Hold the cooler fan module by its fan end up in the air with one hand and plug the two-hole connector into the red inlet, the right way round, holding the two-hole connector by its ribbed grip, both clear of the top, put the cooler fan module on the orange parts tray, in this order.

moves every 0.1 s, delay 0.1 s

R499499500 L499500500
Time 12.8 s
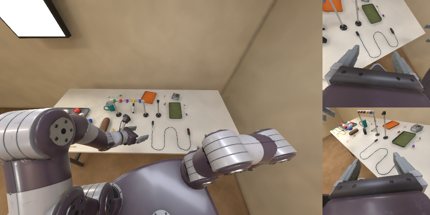C550 R565666319429539559565501576094e580581280 L470650326551569552579488439094e443545272

B500497504
B501488513
L500499500 B502476525
R503501501 B503464538
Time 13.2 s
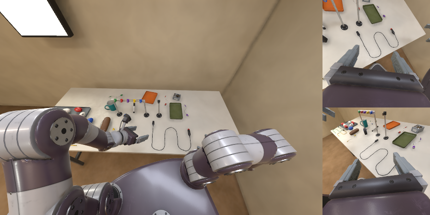C550 R566665320430539560565501576094e582581280 L470650326551568552578488439094e444545273

B504454549
B505445558
B506440564
B507437568
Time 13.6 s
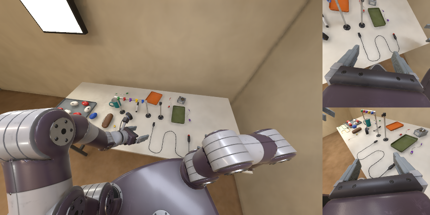C550 R565666320429538560565501576094e579581278 L470650326551568552579488439094e441545273

B508436569
B507438567
B506442562
B505449554
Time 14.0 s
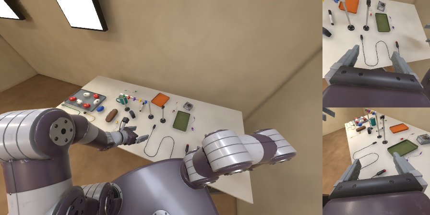C550 R564666319429538559565502576094e578581277 L469650326551569552579488439094e440545272

B504458544
B503469533
B502481521
hold
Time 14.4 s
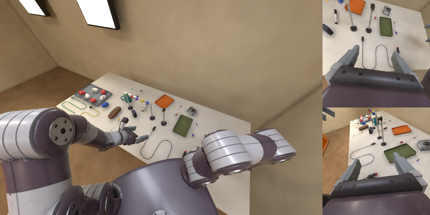C550 R564666319429538559565502576094e578581278 L469650325550569552579488439094e440545272

hold
hold
hold
hold
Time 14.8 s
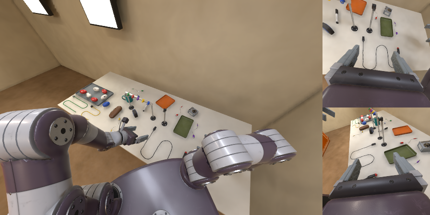C550 R565666319429539559565501576094e581581280 L470650326551568552579488439094e443545273

hold
hold
hold
hold
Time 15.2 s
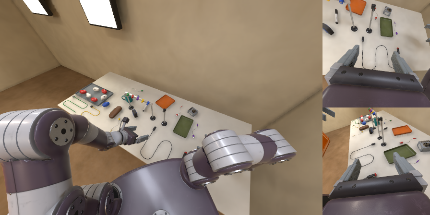C550 R565666319429538559565502576094e580581280 L470650326551569552579488439094e442545272

R499501499 L499502499
R499507500e500508500 L500507500e500508500
R499514500e500515500 L500514500e500515499
R499521500e501521500 L499521500e500521501
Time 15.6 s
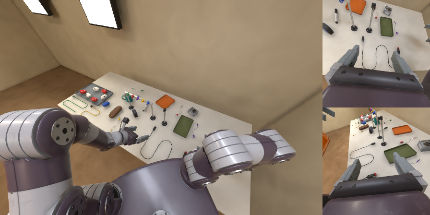C550 R565667319429538559565501576094e581581280 L470651326551569552579488439094e443545273

R499525500e502525500 L498526500e499524505
R499525500e501526500 L499526500e499525503
R499524500e500524500 L499524499e500524500
R500522499e500522500 L499522499e500522499
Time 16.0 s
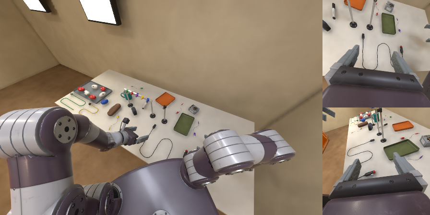C550 R565668319429538559565502576094e581581280 L470652326551569552579488439094e443545274

R500522499e500523500 L499522499e500523500
R499521500e499522500 L499521500e500522499
R498521500e500522500 L499522500e500523499
R499521500e500522500 L499522500e500522499
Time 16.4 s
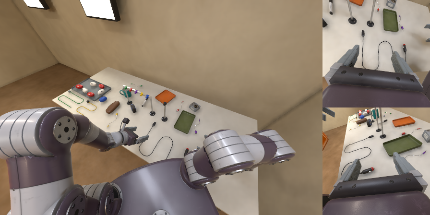C550 R565668319429538559565502576094e581581280 L470651326551569552579488439094e443545274

R500523500e500523500 L499523499e500523501
R500522500e500523500 L499522499e500522500
R499519499e499520500 L499519500e500520498
R499513499e497515499 L499514500e501516494
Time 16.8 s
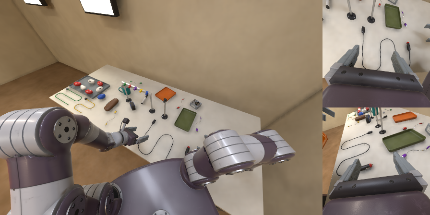C550 R565668319429538559565502576094e581581280 L470652325551569552579488439094e442545274

R499506500e497508500 L499507500e501510494
Le500504497
hold
hold
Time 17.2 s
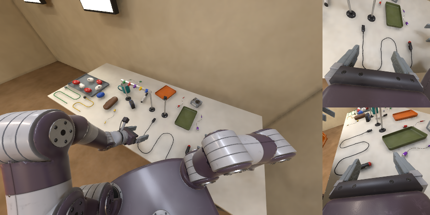C550 R565666320429539559565502576094e580581280 L470650326551569552579488439094e443545272

hold
R503499512499501499500 L501502506501499501460
R506498527 L503505513501498502460
R510497541498501498500 L505508520501498502460
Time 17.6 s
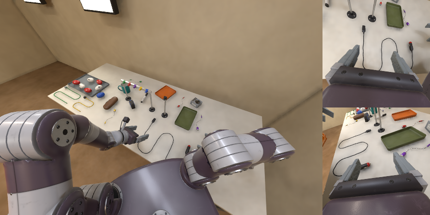C550 R566666323430539560565502576094e580581281 L470651328549569553579490440077e443546273

R513497550498502497500 L506510525502497502485
R514496554498503497500 L507510527502496503500
R514496554498503497500 L507509527502496503500
R514495553498504497500 L506509526502497502500
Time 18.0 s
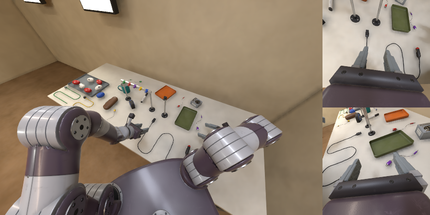C550 R571664343432544559567502574094e580581292 L473655338544570556582494443046e446550278

R514495553498504497500 L506509525502497502500
R514495554498503497500 L506509526502496502500
R514496554498503496500 L507509526502496501500
R514495554498504496500 L507510526502497501500
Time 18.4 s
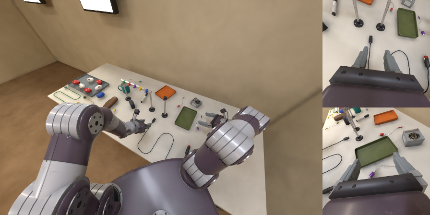C550 R577662366436548560569502572094e579582303 L476660349540570560585497447046e449555285

R514495554499504497500 L506509526502497501500
R514495554499503497500 L506509525502496501500
R514495554498503497500 L507509525502496500500
R515495554498503496500 L507513522
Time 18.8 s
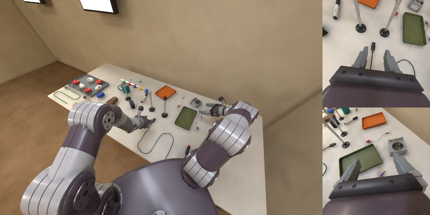C550 R582661389440553560572502570094e580587314 L479664360536569563587500451046e453561291

R514497552499503496500 L505517518501498500500
R508507547499503497500 L504522513
R503518539499503498500 L504524508
R498523525 L502520504
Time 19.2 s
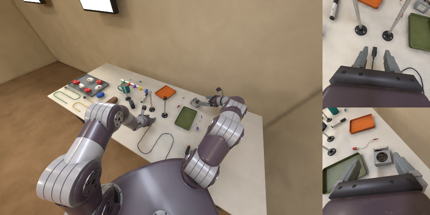C550 R587662410444557560573501568094e581597326 L481673367534568564588500453046e455570298

R496522512 L501514502
R496514503 L500507501
R498506500
hold
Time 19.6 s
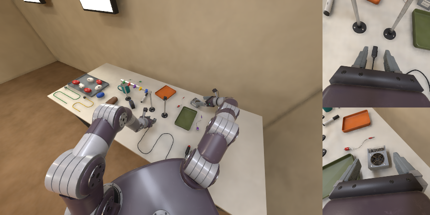C550 R586670415445558561574501567094e581606330 L482678368534568565588500453046e457576301

hold
R499499499
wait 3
R499498498
R499497497 L499498498
hold
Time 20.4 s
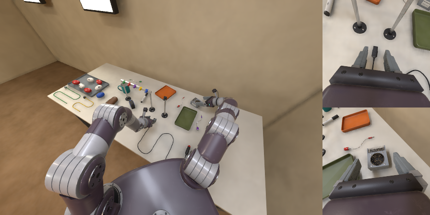C550 R586670415445558561575500567094e581607330 L482678369534568565588500453046e457576302

hold
hold
R498505501 L499505500
R497512502 L499511500
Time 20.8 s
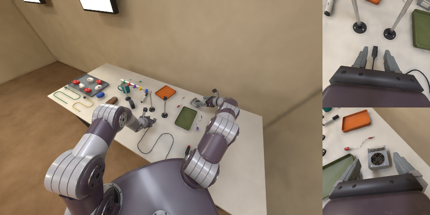C550 R586670415445558561575500567094e581606330 L482678368534568565588500453046e456575301

R496520503 L500516501
R496523503 L500518501e502516511
R497520502 L500515501e502513511
R497513501 L500511500
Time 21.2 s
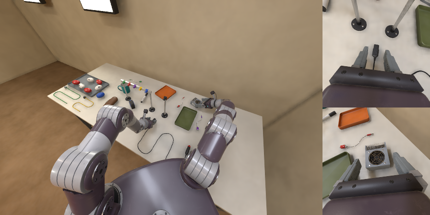C550 R585678416445558561574500567094e581613331 L482684369534568565588500453046e457581305

R498506500 L500505499
L500501499
hold
hold
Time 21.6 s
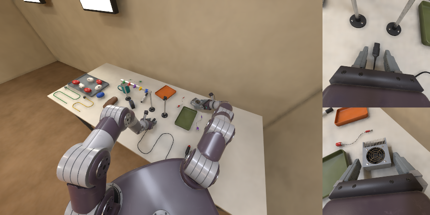C550 R584682417445557561574500567094e580617332 L482687369534568565588500453046e457583306

R499499499
L499499499
hold
L499500499
L499501499
L500501499
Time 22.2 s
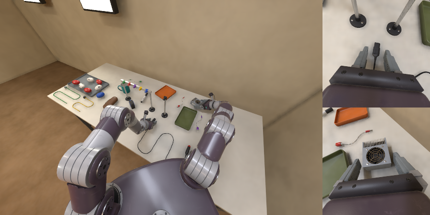C550 R584682417445557561575500567094e580617332 L482688370534568565588500453046e457583306

L500500499
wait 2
L499500499
L499501499
hold
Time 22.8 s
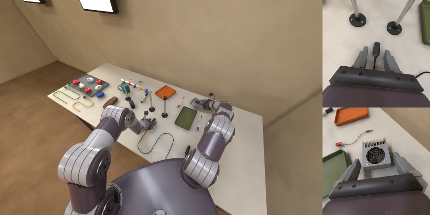C550 R584682417445557561575500567094e580617332 L482688370534568565588500453047e458584307

hold
L500500499
R499499499501500500460 L500499500500500500460
R499498499501500500460 L500498500500500500460
R500498499500500500460 L500498500500500500460
R500498498500500500460 L500499499500500500490
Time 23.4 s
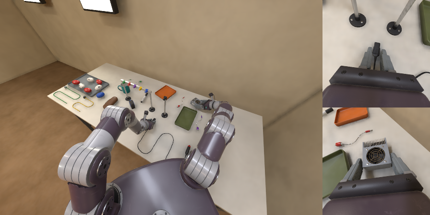C550 R584682417445557561575500567069e580617332 L482688370534568565588500453020e458584307

R499498498500500500490 L499499499500500500490
R499498499500500500490 L499499499500500500490
R499497499500500499490 L499497499
R499488499 L500492499
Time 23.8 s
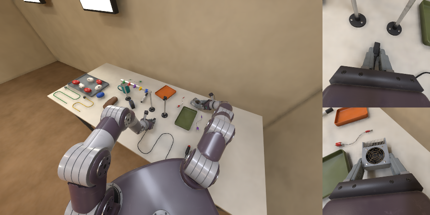C550 R584682417445557561575500567070e580617332 L482688370534568564588500453019e457584307

R499475499 L500485498
R500459499 L499475498
R500448499 L499467498
R500444499 L499466499
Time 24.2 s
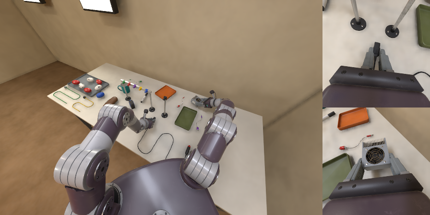C550 R584673417446558561575500566070e580609331 L482682370534568565588500453019e457579304

R499450499500500501500 L499469499
R499469499 L500481499
R499488499 L500493499
R500497500
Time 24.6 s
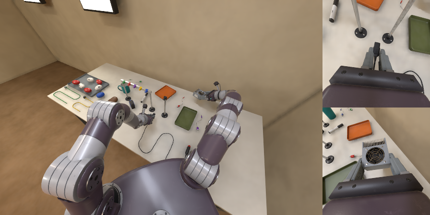C550 R584654417446558561575500566070e579595330 L482671370534568564588500453019e456570300

hold
R499498498501500500500
hold
hold
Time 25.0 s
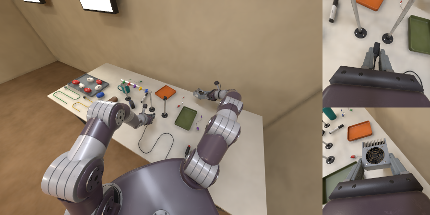C550 R584654417446557561575500566070e578595329 L482671370534568564588500453019e456569300

R497497489497502503500 L499498496500500498500
R494497478493503506500 L499497493501500495500
R490494467489505508500 L498497489501499492500
R488494460486506509500 L497497486501500491500
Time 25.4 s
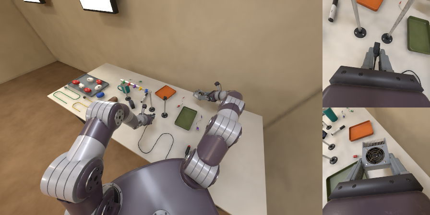C550 R583654413445558560576506564070e578592327 L482670368536567565588497453019e455569299

R487494457485506511500 L497497485501500491500
R486494458484506511500 L498497485501500491500
R486495459484506511500 L498497486501499491500
R485494460484506511500 L497497486501499491500
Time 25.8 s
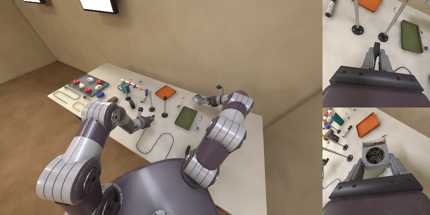C550 R578652397442562553580529553070e576581321 L482669363544561566588487454019e453569299

R483494461485506511500 L498496486501500491500
R483494463485506511500 L498496486501500490500
R482494464485506512500 L497497486501500490500
R481494466484506512500 L497497486501499491500
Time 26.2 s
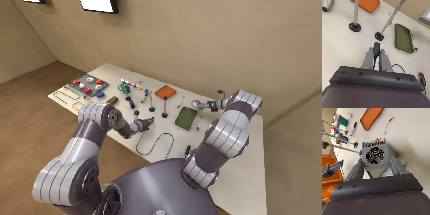C550 R572651381437563546578551536070e574572314 L481668358551554567586475455019e450570299

R480494468484506511500 L498497485500499491500
R479494469485506511500 L498497485501500491500
R477493471485507511500 L497497486501500491500
R476493474485507511500 L497496486501500490500
